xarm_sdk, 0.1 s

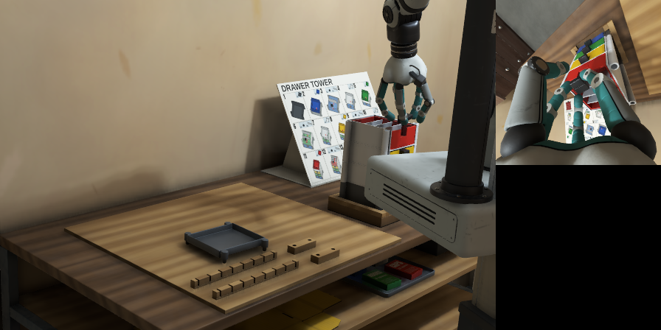R 594 -149 1067, 9 -23 -97, 92 39 0, 54, tips 0 -36 147, 17 -5 152, 21 28 147, -20 28 147, -19 -4 152. Base. Camera -932 890 1447, 89 -37 -28, -37 -93 5
arm.set_servo_cartesian([593.8, -149.5, 1067.0, -179.8, 14.2, 113.3])
arm.set_gripper_position(293)
arm.move_thumb(0.0, -36.2, 147.1)
arm.move_index(16.9, -5.2, 151.8)
arm.move_middle(20.5, 27.9, 146.8)
arm.move_ring(-20.4, 28.3, 146.8)
arm.move_little(-18.7, -4.1, 152.2)
base.move(0.0, 0.0, 0.0)

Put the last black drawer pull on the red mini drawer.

arm.set_servo_cartesian([593.8, -148.8, 1065.2, -179.4, 14.6, 112.9])
arm.set_gripper_position(292)
arm.move_thumb(0.0, -36.3, 147.1)
arm.move_index(7.5, -4.2, 147.9)
arm.move_middle(20.3, 27.6, 146.8)
arm.move_ring(-20.4, 28.4, 146.8)
arm.move_little(-9.1, -3.3, 148.6)
base.move(-0.1, -0.2, 0.0)
